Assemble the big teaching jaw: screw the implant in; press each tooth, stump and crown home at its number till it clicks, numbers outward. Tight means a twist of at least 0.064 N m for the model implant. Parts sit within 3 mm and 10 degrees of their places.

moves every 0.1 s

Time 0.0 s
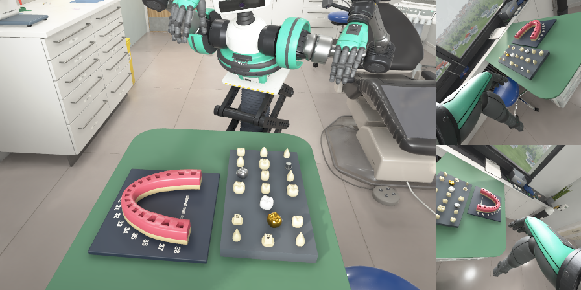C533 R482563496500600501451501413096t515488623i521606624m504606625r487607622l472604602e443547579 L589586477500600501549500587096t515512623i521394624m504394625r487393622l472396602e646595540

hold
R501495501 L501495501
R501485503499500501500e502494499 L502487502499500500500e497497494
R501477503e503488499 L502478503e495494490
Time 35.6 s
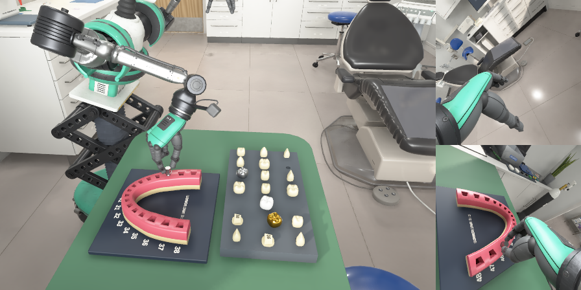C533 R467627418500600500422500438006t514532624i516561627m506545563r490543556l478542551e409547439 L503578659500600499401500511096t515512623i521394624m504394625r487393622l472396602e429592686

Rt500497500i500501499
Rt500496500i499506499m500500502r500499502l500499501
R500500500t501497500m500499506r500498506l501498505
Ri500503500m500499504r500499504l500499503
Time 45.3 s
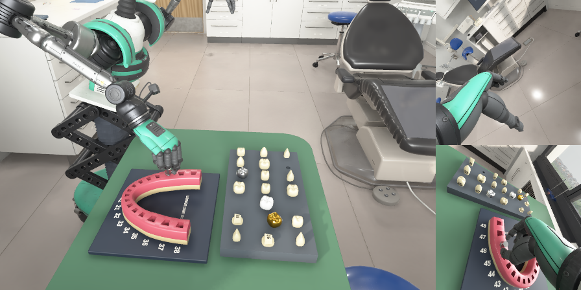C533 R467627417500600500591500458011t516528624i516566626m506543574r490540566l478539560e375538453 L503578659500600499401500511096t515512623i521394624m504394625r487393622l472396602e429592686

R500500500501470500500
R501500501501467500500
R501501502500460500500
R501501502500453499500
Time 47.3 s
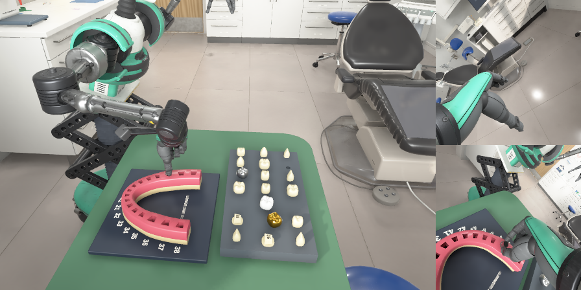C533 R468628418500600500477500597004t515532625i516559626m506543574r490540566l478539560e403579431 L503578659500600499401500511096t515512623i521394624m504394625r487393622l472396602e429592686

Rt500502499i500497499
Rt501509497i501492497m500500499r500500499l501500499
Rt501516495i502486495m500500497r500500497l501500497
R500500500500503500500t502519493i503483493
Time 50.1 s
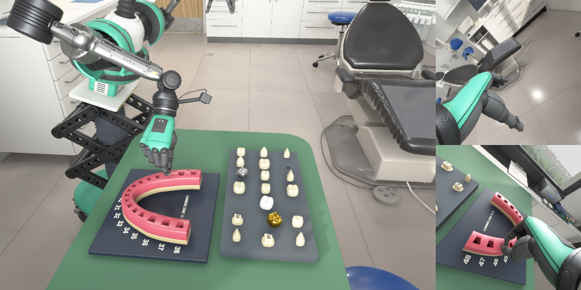C533 R467629418501600499469500405002t514533624i516557625m507545562r490542556l478542551e396540444 L503578659500600499401500511096t515512623i521394624m504394625r487393622l472396602e429592686

R500500501500555501500
R500500501501551501500e530526485
R500500501501532500500
R500500500501513500500t506518494i503483494r499501499
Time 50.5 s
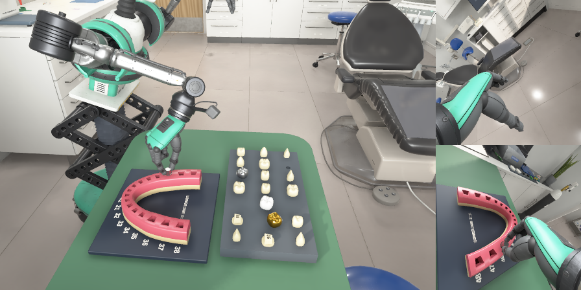C533 R467629418500600499422500437002t514534624i516557626m507545562r490542556l478542551e408549438 L503578659500600499401500511096t515512623i521394624m504394625r487393622l472396602e429592686

hold
R500500500
Rt504513496i501488495
Rt501504499i500496499
Rt500499500i500501500
Rt500498500i500501500
Rt500498500i500501500
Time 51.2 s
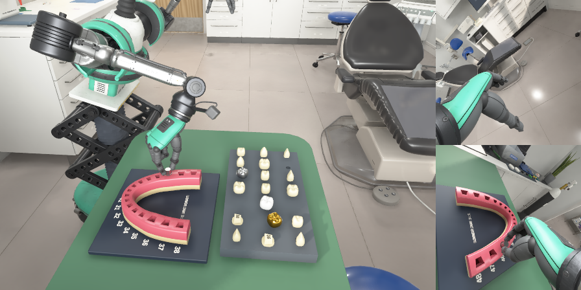C533 R467629418500600500422500438005t514532625i517559626m507545562r490543556l478542551e408549438 L503578659500600499401500511096t515512623i521394624m504394625r487393622l472396602e429592686

Rt501498500i500502500
Rt500495500i499506499m500500502r500499502l500499501
Rt501497500m500499505r500499504l500498504
Ri499504500m500499506r501497504l501497504
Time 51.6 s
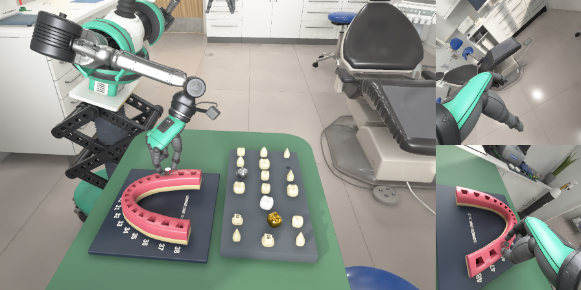C533 R467629418500600500422500438011t514528625i516564625m507544565r490542558l478541552e408549438 L503578659500600499401500511096t515512623i521394624m504394625r487393622l472396602e429592686

Ri499501500m500500506r500499505l501499505
R499500500500495500500
R499500499500476500500m500501503r500500502l500500503
R500499499500457500500r500500502
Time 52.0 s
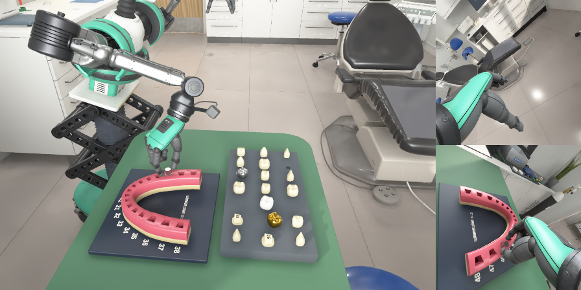C533 R467629417500600500431500428012t515528625i515566625m507544571r490541563l478539557e406548438 L503578659500600499401500511096t515512623i521394624m504394625r487393622l472396602e429592686

R499499500500447500500m500500502r500500502l500500502e468474517
R499499500500446500500r500500502l501500502
R499500500500446500500m500500502r500500502
R500499500500445500500m499500501
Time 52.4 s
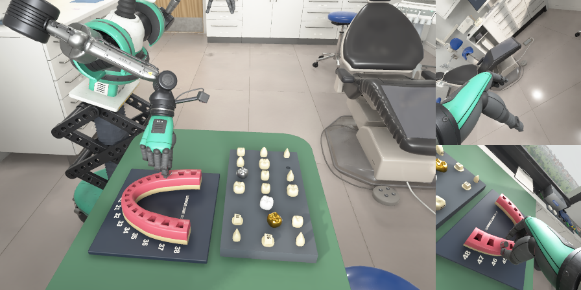C533 R467629418500600500499500400012t515528625i515566625m507544573r490540565l479539560e392539446 L503578659500600499401500511096t515512623i521394624m504394625r487393622l472396602e429592686

R500499500500445500500m499499501
R500498500500447500500m500499501e466497516
R500498500501456500500
R501499500501465500500
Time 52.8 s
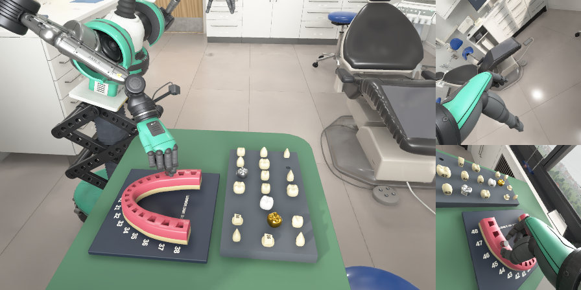C533 R467628418499600500565501424012t515528625i515566625m506543574r490540566l479539560e379536452 L503578659500600499401500511096t515512623i521394624m504394625r487393622l472396602e429592686

R501499499500470499500e491501504
R501499499500470499500e484516496
R500498499500470499500
R500499500501469500500
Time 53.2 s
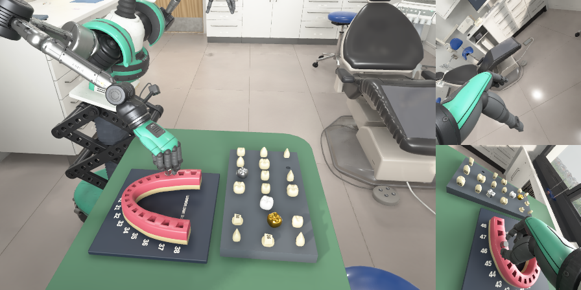C533 R467628418500600500591500458012t515528625i515566625m506543574r490540566l479539560e373541452 L503578659500600499401500511096t515512623i521394624m504394625r487393622l472396602e429592686

R500500501501468500500
R501500501500463500500
R501501501500457500500
R501501502500451500500
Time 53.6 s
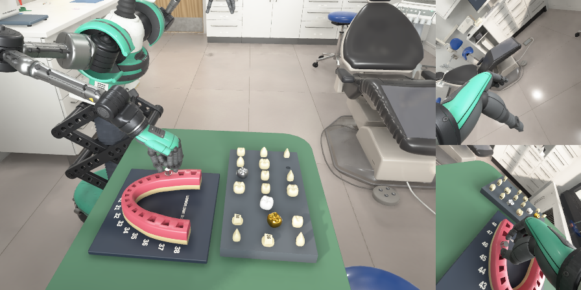C533 R467628418500600500600500507012t515528625i515566625m506543574r490540566l479539560e368560445 L503578659500600499401500511096t515512623i521394624m504394625r487393622l472396602e429592686

R500501502500447500500
R499501501500445500500
R499501500500444500500
R500500500500444500500
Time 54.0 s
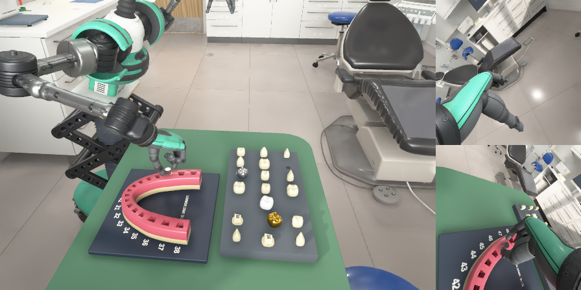C533 R468628418501600500568499574012t515528625i515566625m506543574r490540566l479539560e380571437 L503578659500600499401500511096t515512623i521394624m504394625r487393622l472396602e429592686

R500500499500445501500
R499500499499445501500
R498501499499445501500
R499501499499456502500
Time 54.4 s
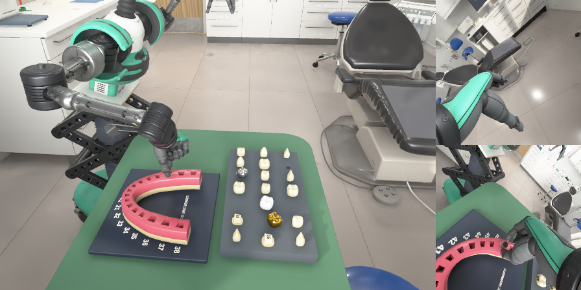C533 R468628418502600501496499600012t515528625i515566625m506543574r490540566l479539560e398577432 L503578659500600499401500511096t515512623i521394624m504394625r487393622l472396602e429592686

R499501499499477502500
R499500499
hold
Rt500506500i500495500
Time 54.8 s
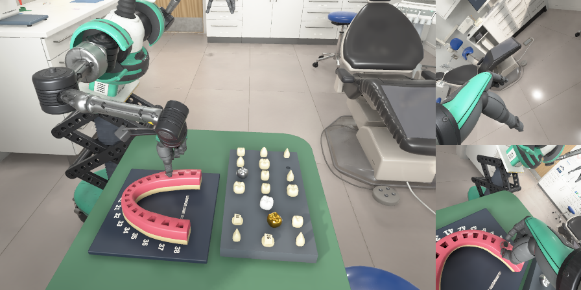C533 R467628418501600500476500597012t515528625i515566625m506543574r490540566l479539560e403579431 L503578659500600499401500511096t515512623i521394624m504394625r487393622l472396602e429592686

hold
Rt500506500i500495500
Rt500500499i500495500
Rt500500499i500495500
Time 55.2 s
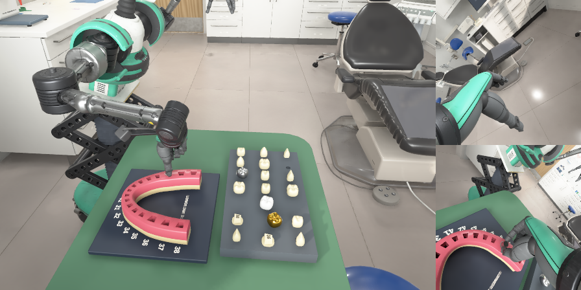C533 R467628418500600500477500597004t515532625i516560626m506543574r490540566l479539560e403579431 L503578659500600499401500511096t515512623i521394624m504394625r487393622l472396602e429592686

hold
Rt501508498i501494498m500500499l500500499
Rt501515496i502489495m500500497r500500497l500500497
Rt502520494i503484493l501500497
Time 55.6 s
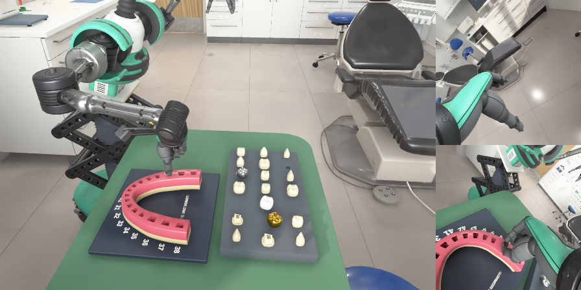C533 R467628418500600500477500597002t515533624i516558625m507544572r490540564l479539558e403579431 L503578659500600499401500511096t515512623i521394624m504394625r487393622l472396602e429592686

Rm500500497r500500497
R500500501500511500500t502517494m500500497r500500497l501501497
R500500501500532500500m500500497
R499500501500548500500m500500497r500500497l500500498
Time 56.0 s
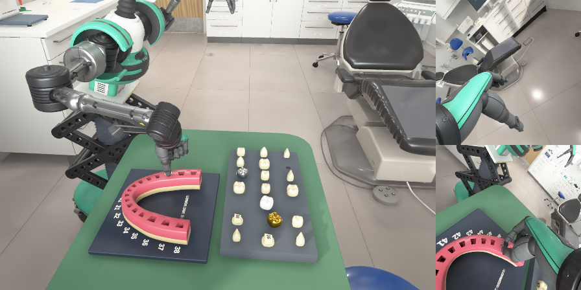C533 R468628418500600500495500600002t515533624i516557625m507544569r490540561l479540555e399578431 L503578659500600499401500511096t515512623i521394624m504394625r487393622l472396602e429592686

R499500501500555500500m500500497r500501497l500500498e455485508
R499500501500556500500
R500500500501556499500m500500497r500501498l500501498
R500500500500555499500
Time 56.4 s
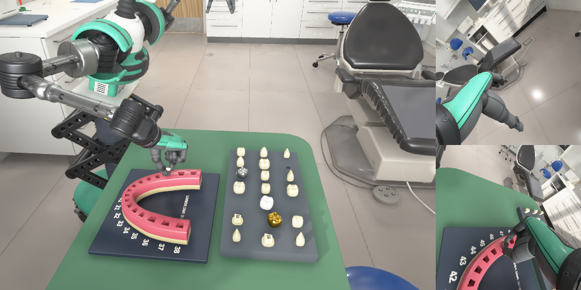C533 R468628418499600500573501568002t513533624i516557625m507544565r490541558l479540552e381571436 L503578659500600499401500511096t515512623i521394624m504394625r487393622l472396602e429592686

R500500500500556499500t505517495m500500497r500501498e460481521
R499499500500554499500m500501498l500501499
R499499500500552499500
R499499499500548500500
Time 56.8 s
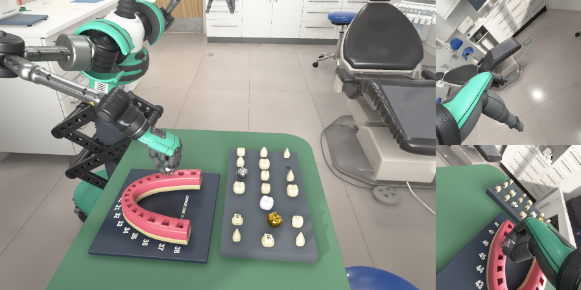C533 R468628417499600500600501501002t513534624i516558625m507545563r490542556l478541551e369561445 L503578659500600499401500511096t515512623i521394624m504394625r487393622l472396602e429592686

R499498500499540500500
R499498500499533500500
R499499499499531499500
R500499500499530499500t505516495r499501500e527456515
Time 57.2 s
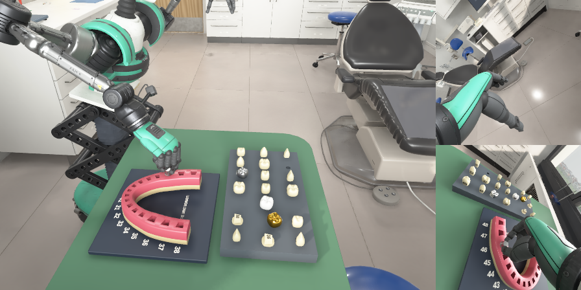C533 R467628417500600500589500455002t515534624i516558625m507545563r490542556l478542551e373542451 L503578659500600499401500511096t515512623i521394624m504394625r487393622l472396602e429592686

R500499501499529500500e516478507
R500500501500529500500e505499498
R500500500500530499500
R499500500499537499500
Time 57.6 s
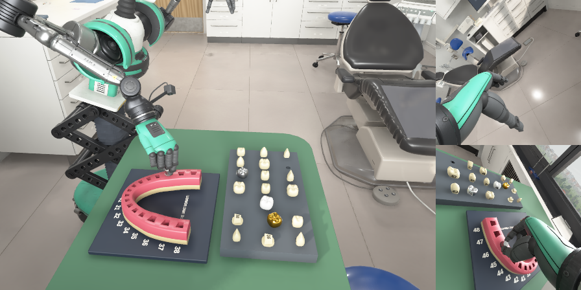C533 R467629418500600501563500423002t515534624i516558625m507545563r490543556l478542551e378537452 L503578659500600499401500511096t515512623i521394624m504394625r487393622l472396602e429592686

R499501500499546500500
R500501500500553500500
R500501500500555500500
R500501500500556500500
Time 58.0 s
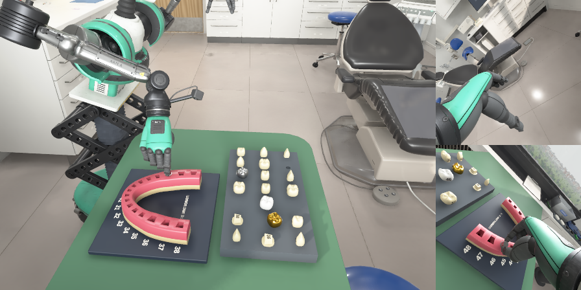C533 R467629418501600500505500400002t515534624i516558625m507545563r490543556l478542551e387543444 L503578659500600499401500511096t515512623i521394624m504394625r487393622l472396602e429592686

R500501500500556501500
R500501501500555501500e536542476
R500501501500553501500e535537483
R500501500501540501500
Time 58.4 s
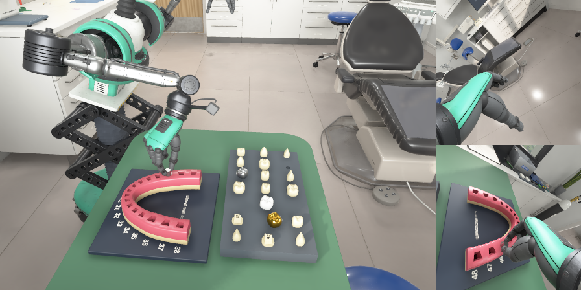C533 R467629418501600499434500425002t515534624i516558625m507545563r490543556l478542551e401557435 L503578659500600499401500511096t515512623i521394624m504394625r487393622l472396602e429592686

R499501500501520501500
R499500500
hold
Ri502485494
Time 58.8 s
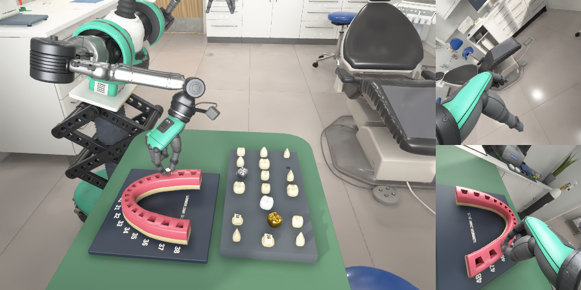C533 R467629418500600500422500437002t515534624i516558625m507545563r490543556l478542551e404561434 L503578659500600499401500511096t515512623i521394624m504394625r487393622l472396602e429592686

Rt502508498i501493498
Rt499500500i501500500
Rt500499500i500501500
Rt500499500i500501500
Rt500498500i499502500
Rt500497500i499503500
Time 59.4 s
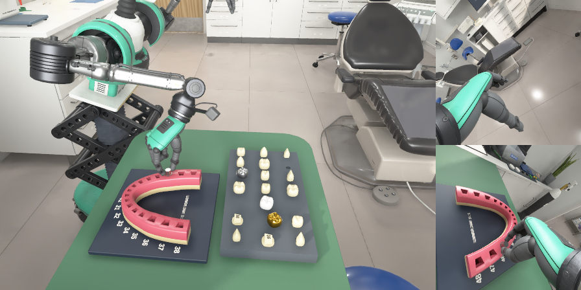C533 R466629418500600500422500437007t515531625i516560625m507545563r490543556l478542551e404561433 L503578659500600499401500511096t515512623i521394624m504394625r487393622l472396602e429592686

Rt500496500i499505500m500500502r500499504l500499503
Rt501498500m500499507
Rm500499505r501497504l501497504
Ri500501500m500498505r500499505l501499504
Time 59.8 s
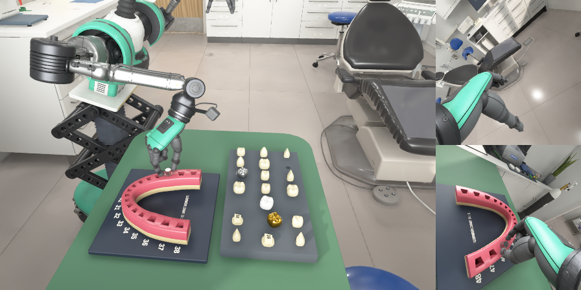C533 R466629418500600500422500437011t515528625i515565626m507544568r490540561l478539555e404562433 L503578659500600499401500511096t515512623i521394624m504394625r487393622l472396602e429592686

R501500500500487500500m500498504r500499505l501499504e496480506
R501500499500466500500r500501503l500501503e487460514
R499498499500451500500m499500502r500500502l500500502
R498498500500446500500
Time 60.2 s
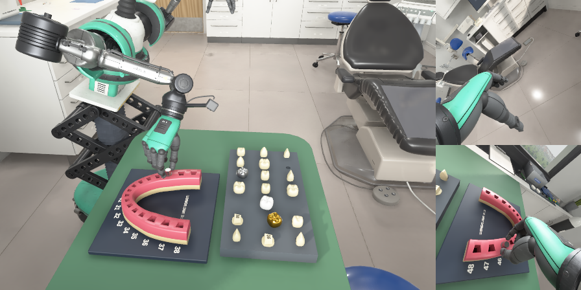C533 R467629418500600500461500408011t515528625i515565626m506542572r490540565l478539559e399550438 L503578659500600499401500511096t515512623i521394624m504394625r487393622l472396602e429592686

R499499500501446500500m500501501
R500500500501445500500m500501501
R500499500500445500500m500501501
R500499500500445499500m500501501
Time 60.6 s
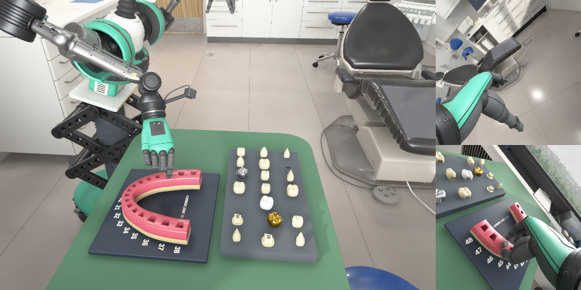C533 R467629418499600500537500407011t515528625i515565626m506543573r490540566l478539559e385539447 L503578659500600499401500511096t515512623i521394624m504394625r487393622l472396602e429592686

R501498500500451499500m500501501
R501498500501460499500
R501498499501468500500
R501498498500470500500e490505501
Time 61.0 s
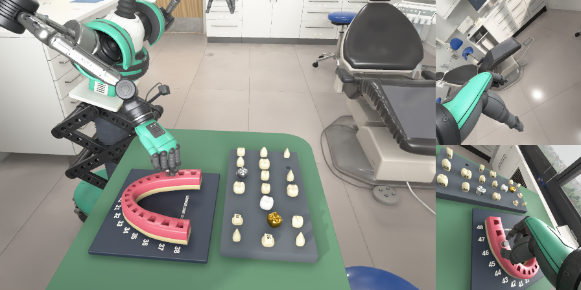C533 R467629418499600500580501440011t515528625i515565626m506543574r490540566l478539559e378536453 L503578659500600499401500511096t515512623i521394624m504394625r487393622l472396602e429592686

R500499499500470499500e479525492
R500499500501470499500
R500500500501469500500
R501501501500466500500
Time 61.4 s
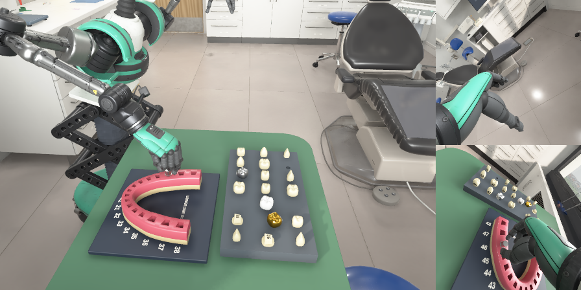C533 R467628417500600501598500478011t515528625i515565626m506543574r490540566l478539559e370548449 L502578659500600499401500511096t515512623i521394624m504394625r487393622l472396602e429592686

R501501502500460500500
R501500502500454500500
R500500501500448500500
R500501501500445500500
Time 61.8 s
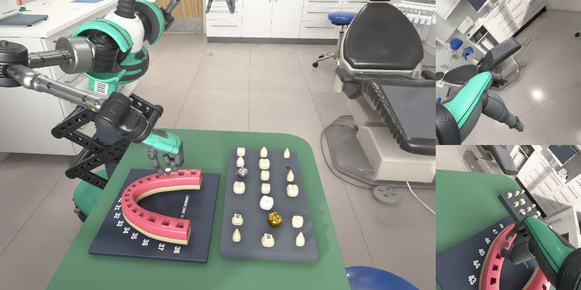C533 R468628418500600500590500543011t515528625i515565626m506544574r490540566l478539559e371566442 L503578659500600499401500511096t515512623i521394624m504394625r487393622l472396602e429592686

R500501501500445500500
R500500500500445500500
R499500500500444500500
R499500500500444501500
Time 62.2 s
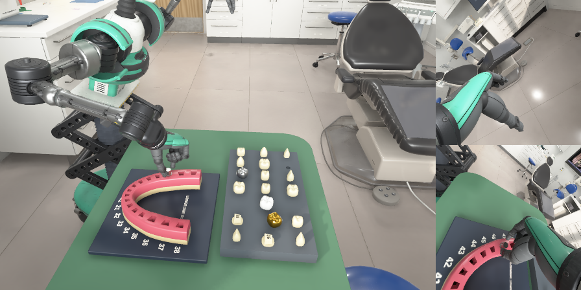C533 R468629419502600500534499594011t515528625i515565626m506544574r490540566l478539559e387574434 L503578659500600499401500511096t515512623i521394624m504394625r487393622l472396602e429592686

R499501499499445502500
R499501499499449502500
R499500499499467502500
R499500499499486501500
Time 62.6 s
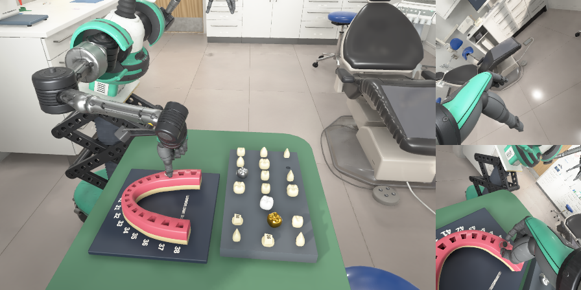C533 R468629418501600501477500597011t515528625i515565626m506544574r490540566l478539559e403579431 L503578659500600499401500511096t515512623i521394624m504394625r487393622l472396602e429592686

hold
Rt500504500i500497500
Rt499506500i500495500
Ri500494500
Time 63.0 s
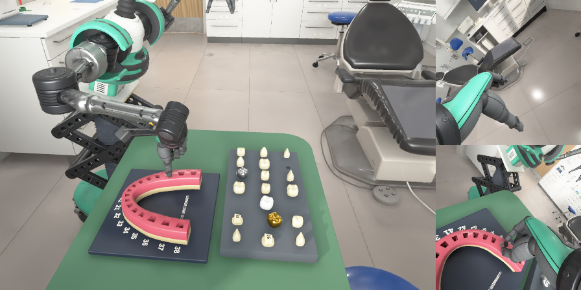C533 R468629418501600500476500597007t515531625i515563626m506544574r490540566l478539559e403579431 L503578659500600499401500511096t515512623i521394624m504394625r487393622l472396602e429592686

Rt500503500i501494500
Rt500500499i501494500
Rt500503499i500497500
Rt501513496i502490496m500500499r500500499l500500499
Rt502523492i503481491m500500497r500500497l501500497
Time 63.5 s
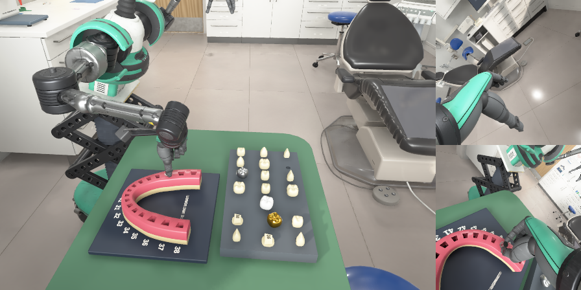C533 R468629418500600500476500597003t515532625i516558626m506544574r490540566l478539559e403579431 L503578659500600499401500511096t515512623i521394624m504394625r487393622l472396602e429592686

R500500500500504500500t503529488i505474487
R500500500500522500500i505475488m500500497r500500497l501501497
R500500501500542500500m500500497r500500497
R499500501500554500500m500500497l500500498e455487507
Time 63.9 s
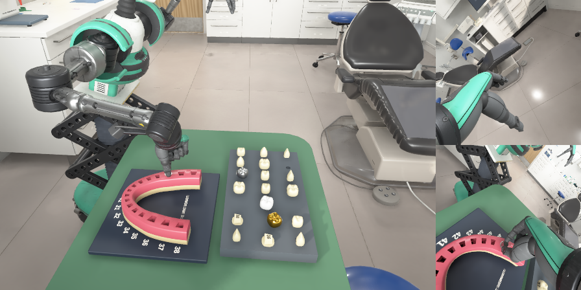C533 R468629418500600499505501600002t514534624i516557625m506544570r490540562l479540555e397577432 L503578659500600499401500511096t515512623i521394624m504394625r487393622l472396602e429592686

R499500501500557500500t504527489m500500497r500500497l500500498
R500500500501558499500
R500500500501558499500t507527489m500500497r500501497l500501498
R500500500500558499500
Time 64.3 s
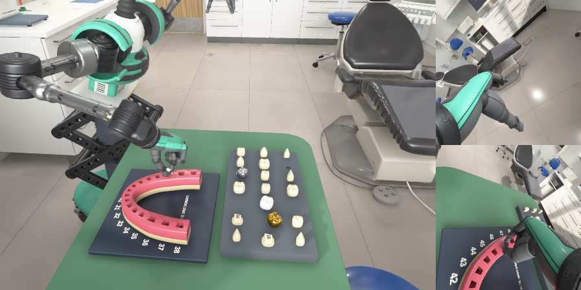C533 R468629418499600500576501566001t512534624i516557625m507544567r490540558l479540553e378570437 L503578659500600499401500511096t515512623i521394624m504394625r487393622l472396602e429592686

R500499500500557500500m500500497l500501498
R499499500500553500500t508528489r500501499
R499499499499549500500
R499498499499543499500m500501499r499501499l500501499
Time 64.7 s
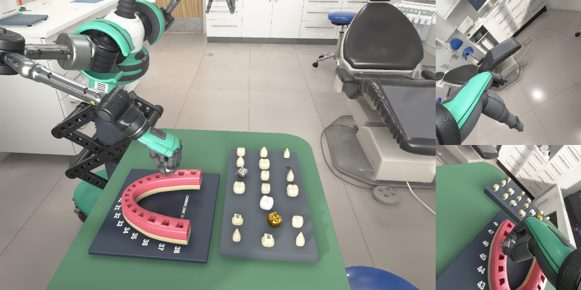C533 R468629417499600501600501496001t513534624i516557625m507544564r490542557l478541551e369557446 L503578659500600499401500511096t515512623i521394624m504394625r487393622l472396602e429592686

R499498500499536499500e511453517
R499499499499531499500
R499499500499529500500e525458515
R500498500499522500500
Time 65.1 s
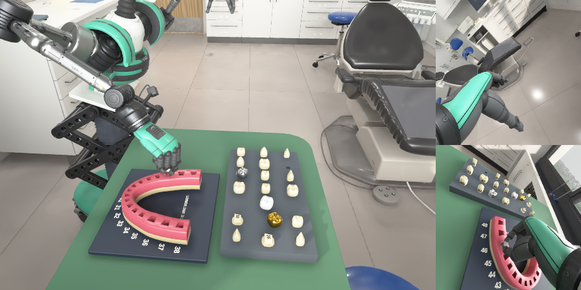C533 R468629417500600501590500456001t511535624i516557625m507545563r490542556l478542551e376539452 L503578659500600499401500511096t515512623i521394624m504394625r487393622l472396602e429592686

R500499500499511500500t511524491i504478490m500500499r500501499
Rt513526489i504476488
Rt514527489i505476489r500501500
hold
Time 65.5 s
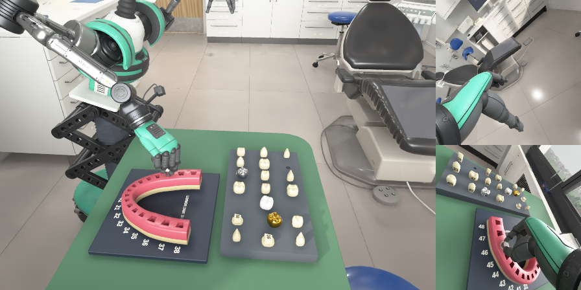C533 R468629418500600500583500444001t510535624i517557625m507545562r490543556l478542550e378536453 L503578659500600499401500511096t515512623i521394624m504394625r487393622l472396602e429592686

hold
R499498500500501500500
hold
hold
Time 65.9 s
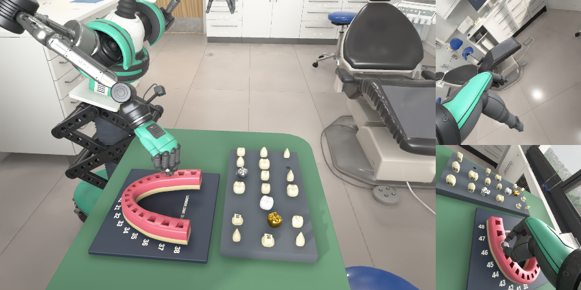C533 R468629418500600500583500444001t511534624i516557625m507545562r490543556l478542551e378536453 L503578659500600499401500511096t515512623i521394624m504394625r487393622l472396602e429592686

Rt510520493i503483493
Rt503506499i501495499
Rt500499500i500501500
Rt500499500i500501500
Rt500498499i499501499
Rt500498500i499502500
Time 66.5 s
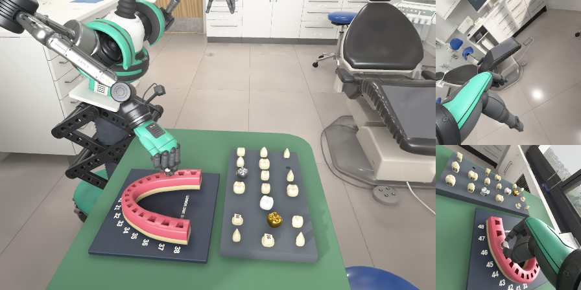C533 R467629418500600500582500443005t510532624i516559625m507545562r490543556l478542551e378536453 L503578659500600499401500511096t515512623i521394624m504394625r487393622l472396602e429592686

Rt501495500i499506500m500500502r500499502l500499501
Rt503496501m500500504r500497503l500498504
R500499500t504497500m500499508r500498506l501497504
Rt503499500m500499504r500499505l501499505
